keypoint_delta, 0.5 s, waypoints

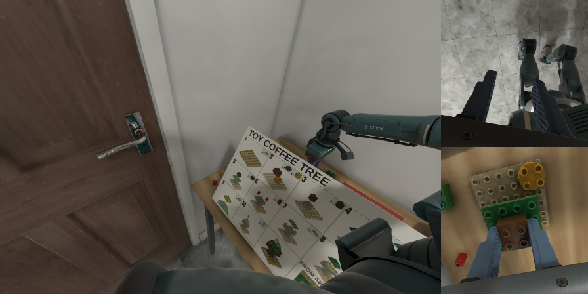R 358 485 452, 0 100 0, -83 0 -56, 31. L -344 55 53, 1 100 1, 95 -1 31, 42. Base. Camera 555, 0 65 76, 100 0 0

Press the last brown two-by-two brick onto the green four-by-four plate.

R501500500509500506492500493 L501500502500500499500500499 B500500500
